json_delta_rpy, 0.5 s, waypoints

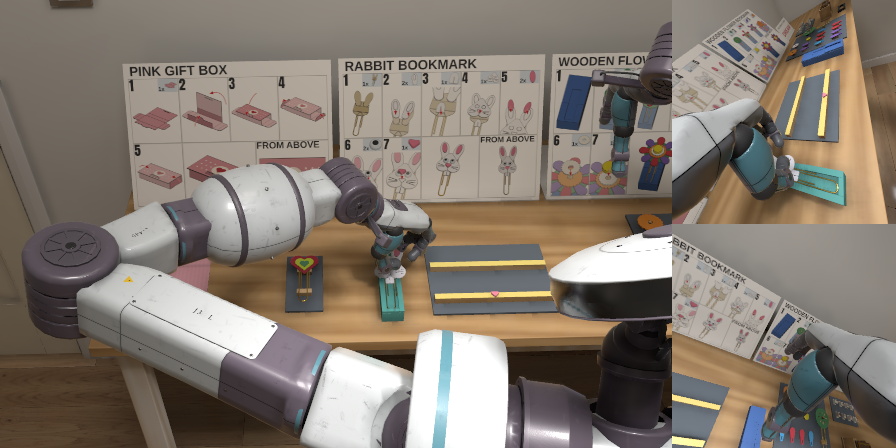R 704 -50 293, 0 0 -100, 100 0 0, 119, tips 21 -14 152, 30 130 154, 6 130 155. L 593 284 55, 0 0 -100, -73 69 0, 7, tips 24 -39 133, 26 -79 136, 9 -55 93. Base. Camera -373 231 1049, 72 13 -68, 17 -99 -1

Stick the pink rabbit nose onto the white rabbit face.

{"right": {"position": {"x": 0.6, "y": -0.6, "z": -0.6}, "rotation": {"roll": 0.1, "pitch": 0.0, "yaw": 0.0}}, "left": {"position": {"x": -5.0, "y": -129.0, "z": -6.6}, "rotation": {"roll": 0.1, "pitch": 0.0, "yaw": -22.6}, "thumb": {"thumb_x": 0.1, "thumb_y": 0.1, "thumb_z": 0.0}, "index": {"index_x": -0.2, "index_y": -0.3, "index_z": 0.0}, "middle": {"middle_x": 0.0, "middle_y": -0.1, "middle_z": -0.7}}}
